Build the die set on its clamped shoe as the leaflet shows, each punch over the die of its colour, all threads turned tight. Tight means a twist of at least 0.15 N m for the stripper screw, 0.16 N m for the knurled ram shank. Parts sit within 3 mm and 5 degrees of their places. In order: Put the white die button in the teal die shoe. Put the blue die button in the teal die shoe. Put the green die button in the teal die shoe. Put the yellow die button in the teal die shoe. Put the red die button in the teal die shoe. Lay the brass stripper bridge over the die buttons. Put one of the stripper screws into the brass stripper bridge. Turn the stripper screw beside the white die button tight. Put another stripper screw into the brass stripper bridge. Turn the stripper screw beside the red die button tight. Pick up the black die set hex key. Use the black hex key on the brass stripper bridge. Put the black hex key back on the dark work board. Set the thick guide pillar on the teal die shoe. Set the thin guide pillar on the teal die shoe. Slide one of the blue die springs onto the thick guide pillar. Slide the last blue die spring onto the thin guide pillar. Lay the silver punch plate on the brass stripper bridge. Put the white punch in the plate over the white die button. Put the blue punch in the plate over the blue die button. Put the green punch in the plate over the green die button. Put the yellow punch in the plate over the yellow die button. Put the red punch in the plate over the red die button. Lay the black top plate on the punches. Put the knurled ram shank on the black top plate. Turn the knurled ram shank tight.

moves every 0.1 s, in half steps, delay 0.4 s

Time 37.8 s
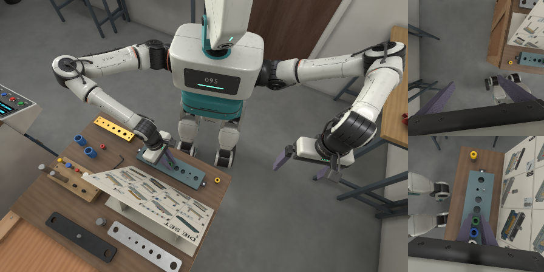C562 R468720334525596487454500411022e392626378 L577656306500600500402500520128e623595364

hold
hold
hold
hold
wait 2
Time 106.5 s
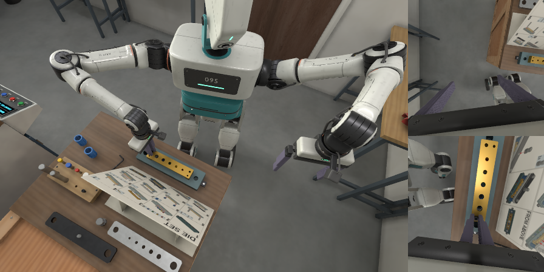C562 R445714347500600500444500417012e385629389 L577656306500600500402500520128e623595364

R500500500500608500500
R500500500500606500500
R500500500500606500500e502498499
R500500500500608500500
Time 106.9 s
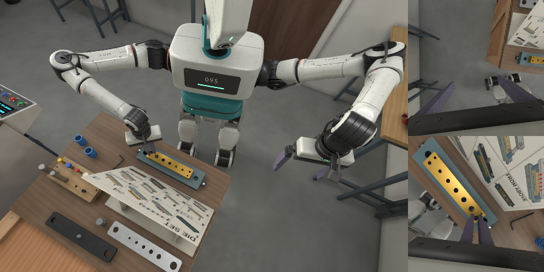C562 R445714347500600500401500484012e385630389 L577656306500600500402500520128e624595364

R500500500500608500500
R500500500500608500500e502494499
R500500500500608500500
R500500500500608500500
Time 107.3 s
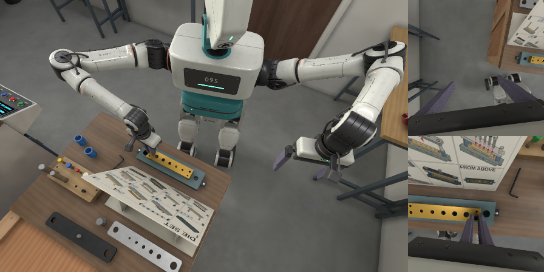C562 R445714347500600500420500560012e385629389 L577656306500600500402500519128e624595364

R500500500500600500510
R500500500500562500500e502494499
R500500500500522500500
hold
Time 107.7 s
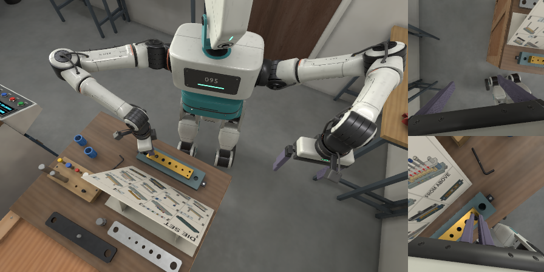C562 R445714347500600500489500599012e385628389 L577656306500600500402500520128e623595364

hold
hold
hold
hold
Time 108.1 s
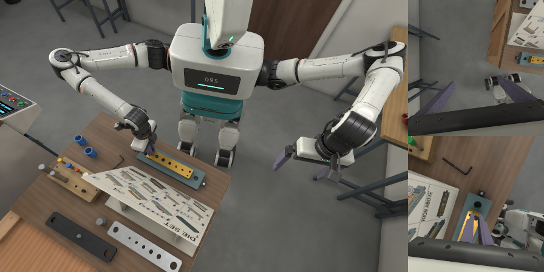C562 R445714348500600500526500596019e385628389 L577656306500600500402500520128e623595364

R498478500500498500500
R490456500500492500508
R466442494500472500500
R444438486502450500500
R428444476502438500500
R419456468500434500500
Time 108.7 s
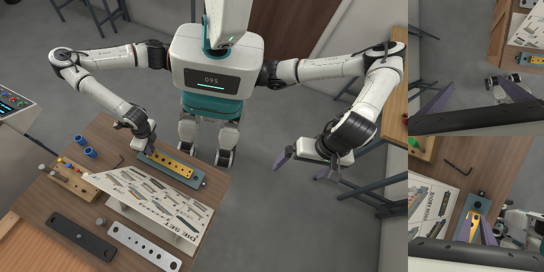C562 R445711347500600500525500597022e385627389 L577656306500600500402500520128e623595364

R417466461500434500500
R416472455500434502500
R416476449500438502500e503492497
R419480445500442502500
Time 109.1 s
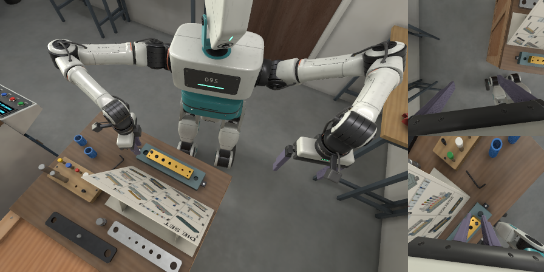C562 R432699344500600500488500599030e382626398 L577656306500600500402500520128e624595364

R422482442500444502500
R422486440500446502500
R423488438498448501500
R423490436498450501500
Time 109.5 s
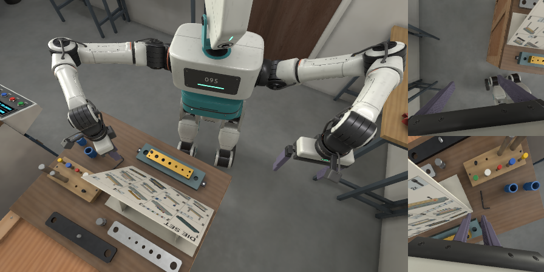C562 R413692333501600500444500583030e381627401 L577656306500600500402500520128e624595364

R424492432500452502500
R428496431500456502500
R439500440498462501500
R452508453498470501500
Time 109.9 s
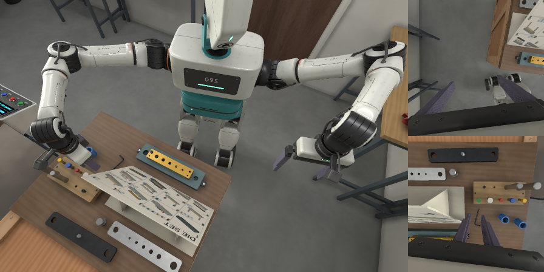C562 R396689320501600500416501554030e383626395 L577656306500600500402500520128e624595364

R474532473497484503500
R493558488
R499580498500498502500
R498588500
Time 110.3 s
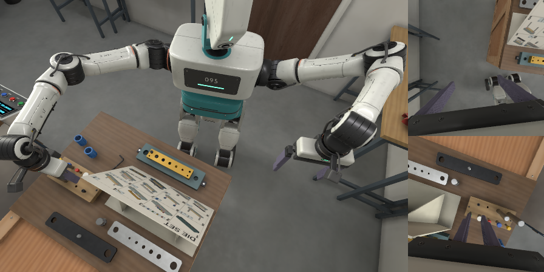C562 R381688307501600501403501526030e389626382 L577656306500600500402500520128e624595364

R500574498
R500550498e500512502
R502524499
R500506500
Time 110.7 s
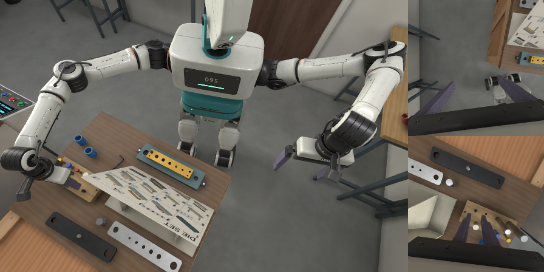C562 R379702305500600501402500521030e390631379 L577656306500600500402500520128e624595364

hold
hold
R500516500
R502530499
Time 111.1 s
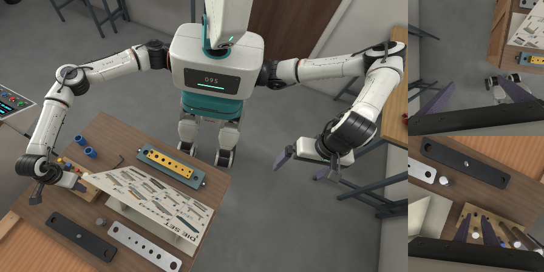C562 R379711305500600500402500521030e390635378 L577656306500600500402500520128e624595364

R502536499
R500530498
R500518500
R500504500
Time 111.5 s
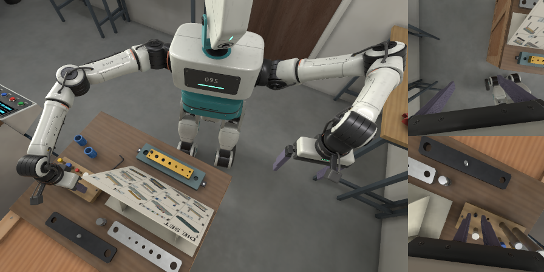C562 R379714305500600500402500521030e390636378 L577656306500600500402500520128e623595364

hold
R500500500500500500470
R500500500
hold
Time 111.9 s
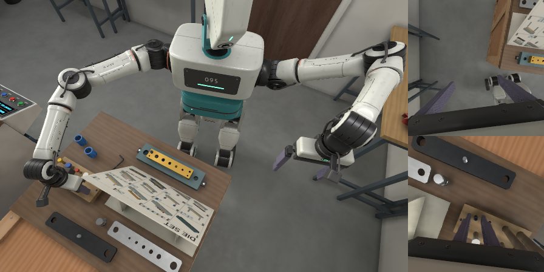C562 R379719305500600500402500521030e390638378 L577656306500600500402500520128e624595364

hold
hold
hold
hold
hold
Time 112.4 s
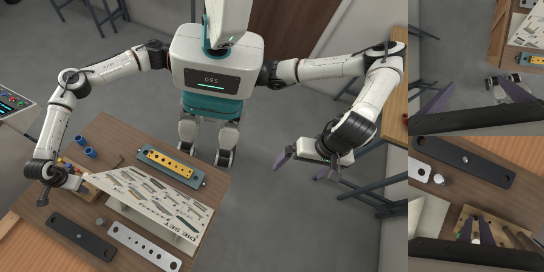C562 R379719305500600500402500521012e390638378 L577656306500600500402500520128e623595364

R500478500
R500456500
R500440500
R500434500
R500420500
R500410500
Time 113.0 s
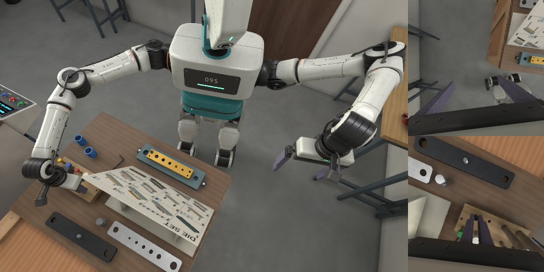C562 R379716304500600500402500521012e390638378 L577656306500600500402500520128e624595364

R500408500
R503416503
R516442512500496500500
R531470526500490500500
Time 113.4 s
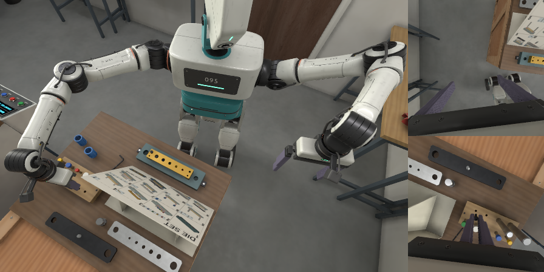C562 R379700305500600500402500521012e390632379 L577656306500600500402500520128e623595364

R551490543500482500500
R571500556500474498500e470496554
R582502561502470499500e477494552
R586504562502470499500
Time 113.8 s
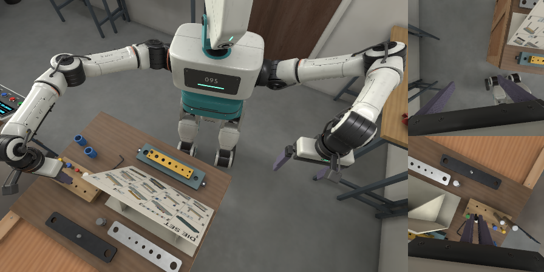C562 R382684306500600500402500519012e391625380 L577656306500600500402500520128e623595364

R589508559502468499500
R590508555502468499500
R593508549502466499500
R594510546500464498500
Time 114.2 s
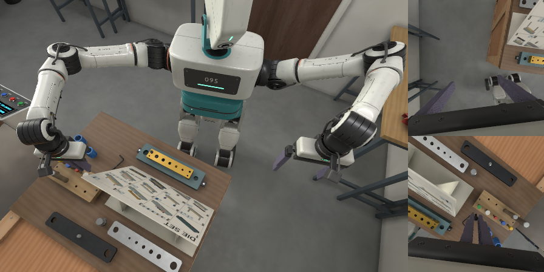C562 R397684318499600499400499499012e385624391 L577656306500600500402500520128e623595364

R593512539500464498500
R593512533503466497500
R594512527503466497500e519484465
R592512520500464498500
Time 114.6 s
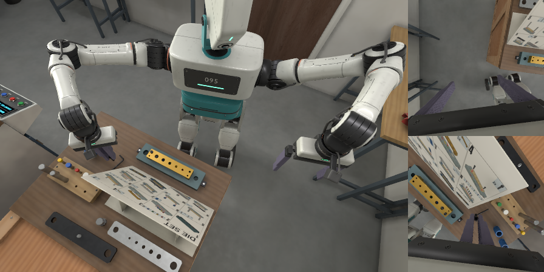C562 R417685330499600500403499474012e383625396 L577656306500600500402500520128e623595364

R589514514500464500500
R587516507500464498500
R586516500500464498500
R586516494500464498500e546490439
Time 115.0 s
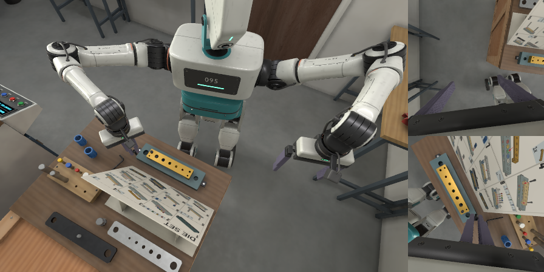C562 R437688337499600500414500450012e385623392 L577656306500600500402500520128e623595364

R583518487500466498500e552490439
R583520481500466498500
R580522474498464500500
R579524470498464500500
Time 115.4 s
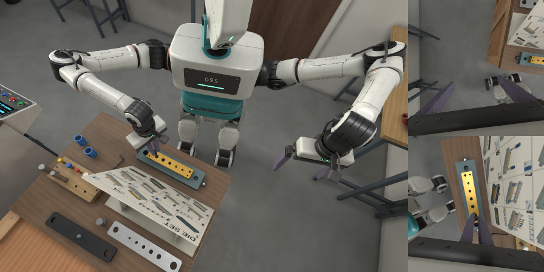C562 R456691338499600500431500428012e392621380 L577656306500600500402500520128e623595364

R577530463499466498500
R572536460499468498500
R551538467500476500500
R529534480498486500500
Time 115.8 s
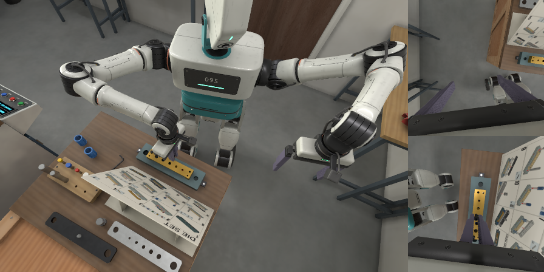C562 R475696333499600500453500412012e405620365 L577656306500600500402500520128e623595364

R513520491
hold
hold
hold
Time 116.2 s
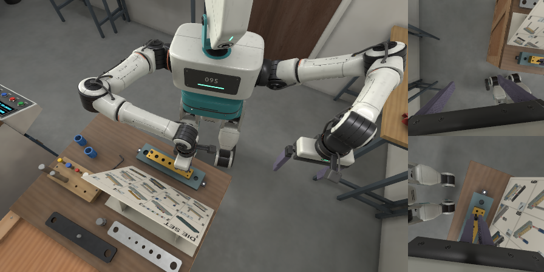C562 R488704326499600501472501404012e419625355 L577656306500600500402500520128e623595364

R498506501
R498510501
R500510500
R500508500
R500508500
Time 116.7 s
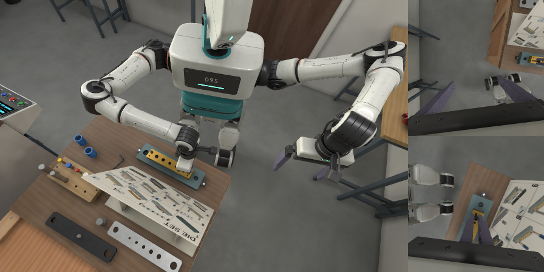C562 R489705325500600500474500404012e420626354 L577656306500600500402500520128e624595364

R500506500
R500504500
hold
hold
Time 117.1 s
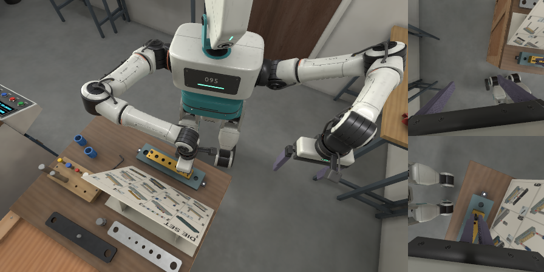C562 R489707325500600500473500404012e420627353 L577656306500600500402500520128e624595364

hold
R500508500
R500516500
R500520500
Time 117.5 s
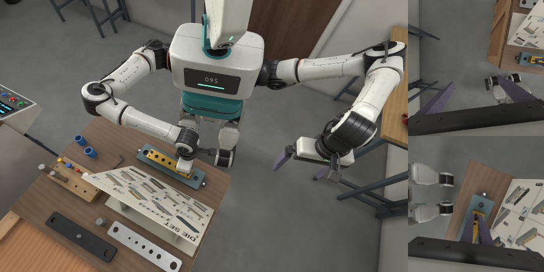C562 R489708325500600500473500404012e420628353 L577656306500600500402500520128e624595364

R500518500
R500514500
R500510500
R500506500
hold
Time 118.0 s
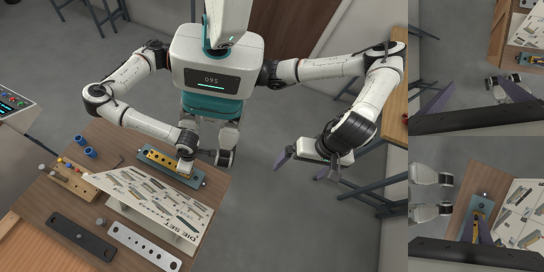C562 R489711325500600500473500404012e420629353 L577656306500600500402500520128e624595364

hold
R502500500500540500500e502492500
R502500500500580500500
R502500500500594498500
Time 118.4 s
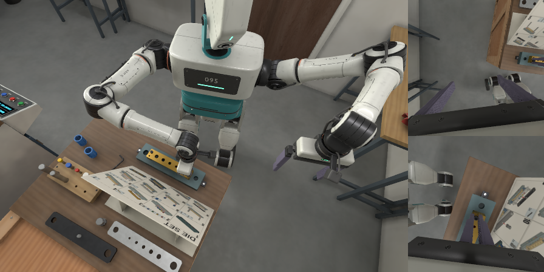C562 R488714325500600500473500404012e420631353 L577656306500600500402500520128e624595364

R500500500500596498500e504488501
R500500500500596500500
R500500500500596500500
R500500500500596500500
